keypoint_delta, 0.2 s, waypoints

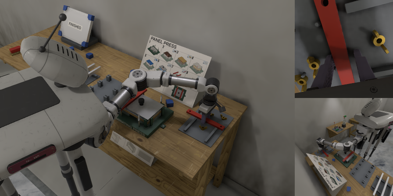R 304 1017 1026, -1 100 1, -63 0 -78, 37. Base. Camera 1029, 0 65 76, 100 1 0

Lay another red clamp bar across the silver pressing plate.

R504500505500500500500500500
